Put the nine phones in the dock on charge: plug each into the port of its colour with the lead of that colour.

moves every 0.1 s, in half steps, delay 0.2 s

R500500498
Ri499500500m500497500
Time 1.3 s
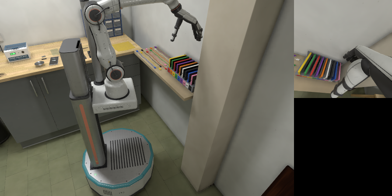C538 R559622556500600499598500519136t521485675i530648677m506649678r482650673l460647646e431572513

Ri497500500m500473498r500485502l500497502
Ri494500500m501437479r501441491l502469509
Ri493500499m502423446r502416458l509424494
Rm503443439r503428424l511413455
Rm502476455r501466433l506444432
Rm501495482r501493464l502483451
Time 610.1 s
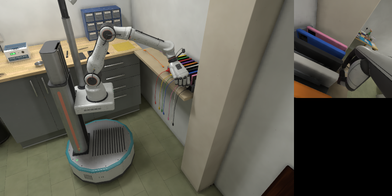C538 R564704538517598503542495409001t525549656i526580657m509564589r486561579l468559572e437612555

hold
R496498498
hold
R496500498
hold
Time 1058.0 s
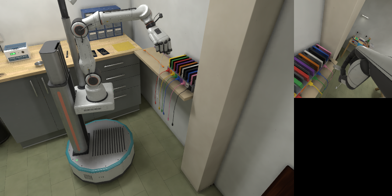C538 R530651552520598507554495416000t524557654i526576656m509564589r486560579l469559572e395603551

R536580445500510496500
R534578453500508496500
R533574463500506496500
R532572469500506496500
R532568477500506496500
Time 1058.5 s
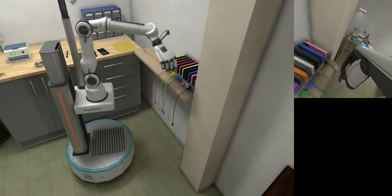C538 R540673536523597506547494412000t524557654i526576656m509564589r486560579l469559572e404604552

R531566485
R530560494500502498500
R528554500
R525544506
R519540509
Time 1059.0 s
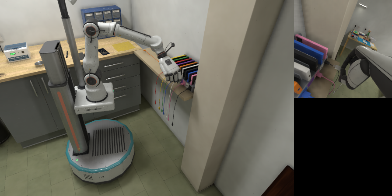C538 R549691531525597506544495410000t524557654i526576656m509564589r486560579l469559572e415605552

R517532507
R512528505
R510520503
R506516503
R504510502
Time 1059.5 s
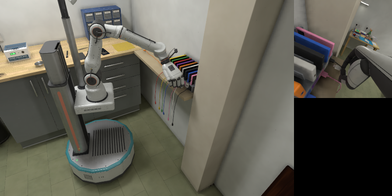C538 R555702533525597506544494410000t524557654i526576656m509564589r486560579l469559572e423607553

R502506500
hold
hold
R498498500
hold
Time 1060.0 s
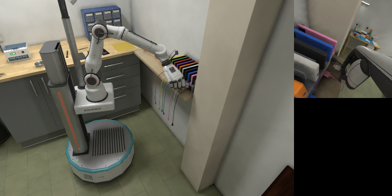C538 R556705533525597506544494410000t524557654i526576656m509564589r486560579l469559572e426607553

hold
hold
hold
hold
hold
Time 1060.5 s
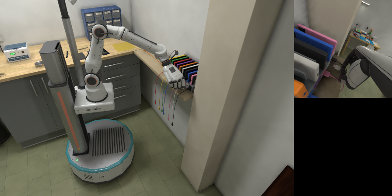C538 R556705533525597506544494410000t524557654i526576656m509564589r486560579l469559572e426607553

hold
hold
hold
hold
hold
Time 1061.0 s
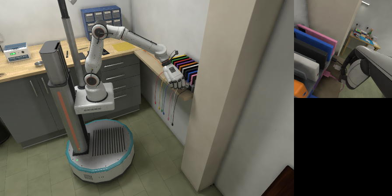C538 R556705533525597506544494410000t524557654i526576656m509564589r486560579l469559572e426607553

hold
hold
hold
hold
hold
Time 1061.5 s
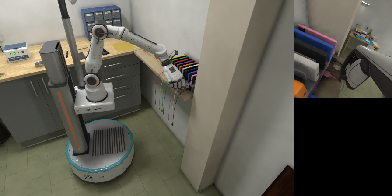C538 R556705533525597506544494410000t524557654i526576656m509564589r486560579l469559572e426607553

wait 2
R502498504
R506500505
R509500507
R511500507
R511498509
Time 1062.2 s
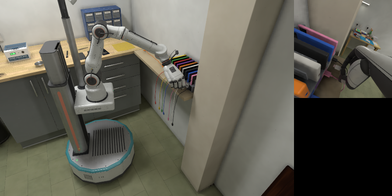C538 R557705534525597506544494410000t524557654i526576656m509564589r486560579l469559572e427608553

R509498509
hold
hold
hold
hold
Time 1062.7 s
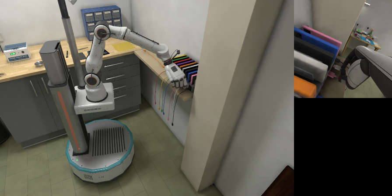C538 R559705536525597506544494410000t524557654i526576656m509564589r486560579l469559572e429609554

hold
hold
R500498500
R502498502
R504498502
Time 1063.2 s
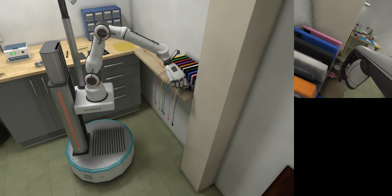C538 R559705536525597506544494410000t524557654i526576656m509564589r486560579l469559572e429609554

R504498502
R502498502
R502500502
R502498502
hold
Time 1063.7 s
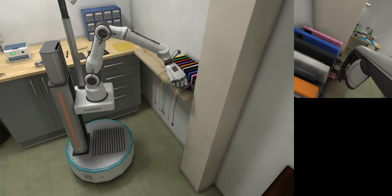C538 R561705537525597506544494410000t524557654i526576656m509564589r486560579l469559572e430609554

hold
hold
hold
R498498500
R496498498
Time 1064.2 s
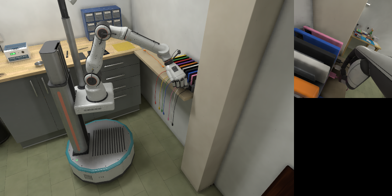C538 R561705537525597506544494410000t524557654i526576656m509564589r486560579l469559572e430609554

hold
hold
hold
hold
hold
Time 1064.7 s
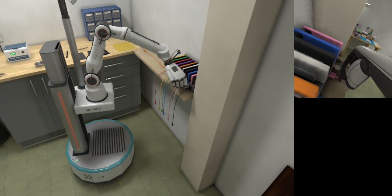C538 R560705537525597506544494410000t524557654i526576656m509564589r486560579l469559572e430609554

hold
R496496500
hold
hold
R498498500
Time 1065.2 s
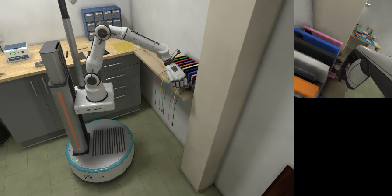C538 R560705537525597506544494410000t524557654i526576656m509564589r486560579l469559572e430609554

hold
hold
hold
R498498500
R498498502
hold
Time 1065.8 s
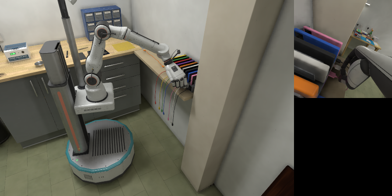C538 R560705537525597506544494410000t524557654i526576656m509564589r486560579l469559572e430609554

hold
hold
hold
hold
hold
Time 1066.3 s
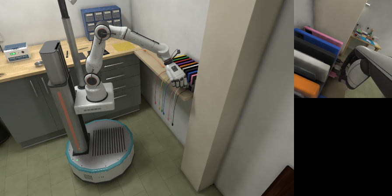C538 R560705537525597506544494410000t524557654i526576656m509564589r486560579l469559572e430609554

R500498500
R502498502
hold
R502498502
hold
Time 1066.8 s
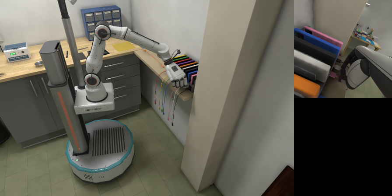C538 R560705537525597506544494410000t524557654i526576656m509564589r486560579l469559572e430609554

hold
hold
hold
R498498500
R496498498
R496498498
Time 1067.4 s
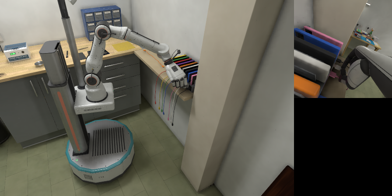C538 R560705537525597506544494410000t524557654i526576656m509564589r486560579l469559572e430609554

hold
hold
hold
hold
hold
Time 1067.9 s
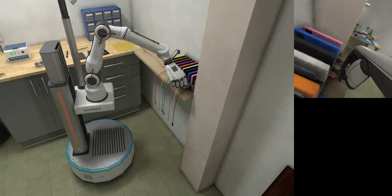C538 R560705537525597506544494410000t524557654i526575656m509564589r486560579l469559572e430609554

hold
R498500498
R498502498
R500502496
R500500498
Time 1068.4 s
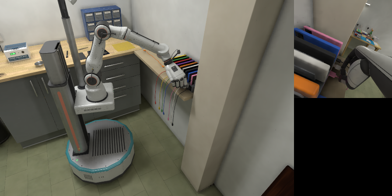C538 R560705537525597506544494410000t524557654i526575656m509564589r486560579l469559572e430609554

hold
hold
hold
hold
hold
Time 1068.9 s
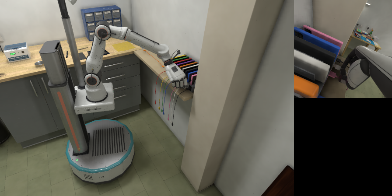C538 R560706537525597506544494410000t524557654i526575656m509564589r486560579l469559572e430609554

hold
R498498500
hold
hold
hold
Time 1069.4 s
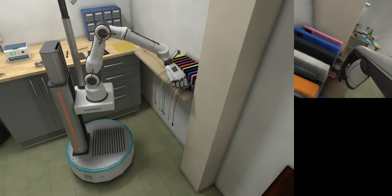C538 R560706537525597506544494410000t524557654i526575656m509564589r486560579l469559572e430609554

R500500500
R500500502
R500498502
hold
hold
R500498500
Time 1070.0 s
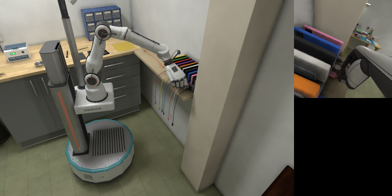C538 R560706537525597506544494410000t524557655i526575656m509564589r486560579l469559572e430609554

hold
hold
R496498498
R492498497498500502500
R485498493498500504500
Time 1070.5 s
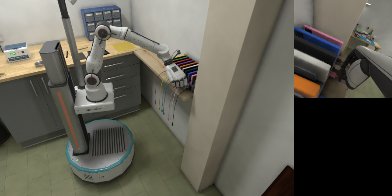C538 R560706537525597506544494410000t524557655i526575656m509564589r486560579l469559572e430609554

R479496492497500506500
R475498488497500506500
R477498488497500506500
R477498488497500508500
R477498490499500508500
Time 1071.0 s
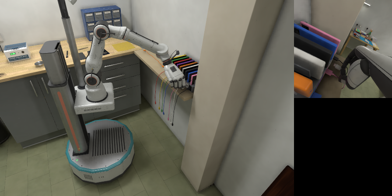C538 R556706535521598503544494410000t524557655i526575656m509564589r486560579l469559572e428608554

R479502490498500506500
R481504491498500504500
R485508493
R490510495
R494510497
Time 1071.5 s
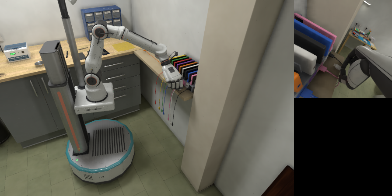C538 R551707532516599502544494411000t524557655i526575656m509564589r486560579l469559572e426608553

R496506498
hold
hold
hold
hold
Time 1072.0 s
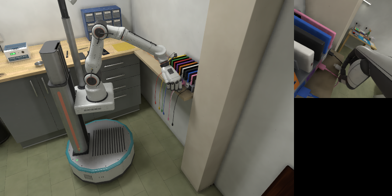C538 R550709531516599502544494411000t524557655i526575656m509564589r486560579l469559572e426608553

hold
hold
hold
hold
hold
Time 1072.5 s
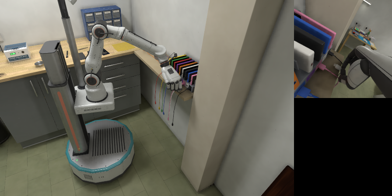C538 R550709531516599501544494411000t524557655i526575656m509564589r486560579l469559572e426608553

hold
hold
hold
hold
hold
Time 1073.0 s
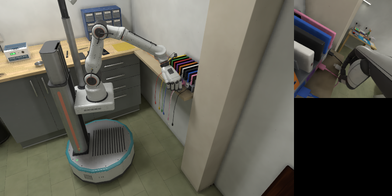C538 R550709531516599501544494411000t524557655i526575656m509564589r486560579l469559572e426608553

hold
R494498498
R490500495
R485500493
R481500491
R479500490
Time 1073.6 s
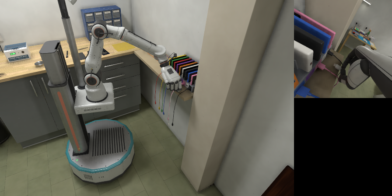C538 R549709531516599501544494411000t524557655i526575656m509564589r486560579l469559572e425607553

R479500490
R483504491
R490506495
R494508497
R496506498
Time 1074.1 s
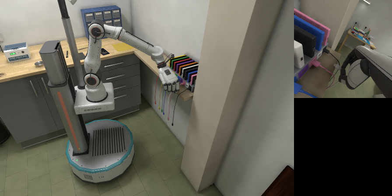C538 R544710528516599502544494411000t524557655i526575656m509564589r486560579l469559572e421606552

hold
hold
hold
hold
hold
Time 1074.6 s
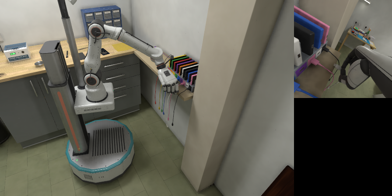C538 R543711528516599502544494411000t524557655i526575656m509564589r486560579l469559572e421606552

hold
hold
hold
hold
hold
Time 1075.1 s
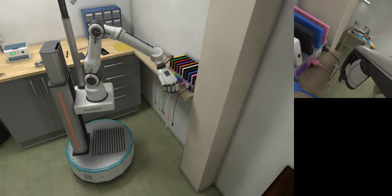C538 R543711528516599502544494411000t524557655i526575656m509564589r486560579l469559572e421606552

hold
hold
hold
hold
hold
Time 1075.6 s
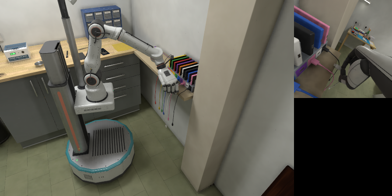C538 R543711528516599502544494411000t524557655i526575656m509564589r486560579l469559572e421606552

hold
hold
hold
hold
R498500500
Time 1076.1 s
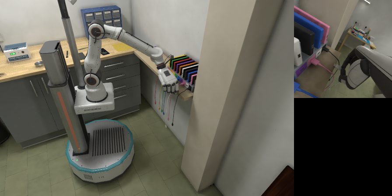C538 R543711528516599502544494411000t524557655i526575656m509564589r486560579l469559572e421606552

hold
hold
hold
hold
hold
hold
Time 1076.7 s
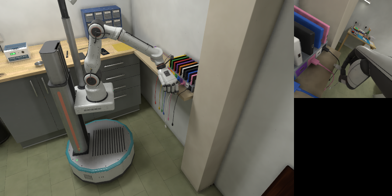C538 R543712528516599502544494411000t524557655i526575656m509564589r486560579l469559572e422606552

R498500500
R498502500
hold
hold
hold
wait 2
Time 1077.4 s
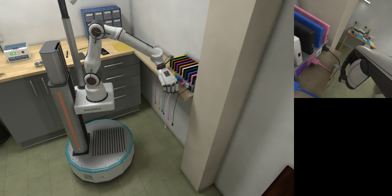C538 R543712528516599502544494411000t524557655i526575656m509564589r486560579l469559572e422606552

hold
R500500498
hold
R498500500
hold
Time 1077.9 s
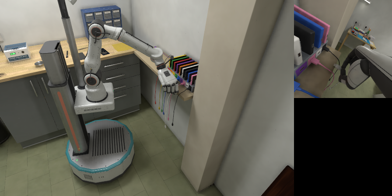C538 R543712528516599502544494411000t524557655i526575656m509564589r486560579l469559572e422606552

hold
hold
hold
hold
R498500500
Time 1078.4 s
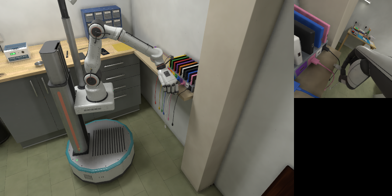C538 R543712528516599502544494411000t524557655i526575656m509564589r486560579l469559572e422606552

hold
hold
R500500498
hold
hold
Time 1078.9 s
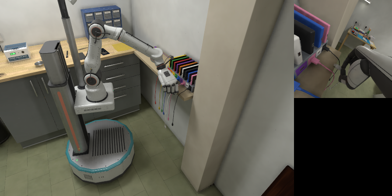C538 R543712528516599502544494411000t524557655i526575656m509564589r486560579l469559572e422606552

R498498500
hold
hold
hold
hold
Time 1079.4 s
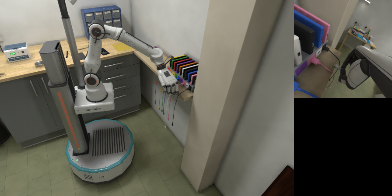C538 R543713528516599502544494411000t524557655i526575656m509564589r486560579l469559572e422606552

R500492500498500502500
R502486502498502504500
R506478503498502506500
R508476505497500506500
R513478507496500504500
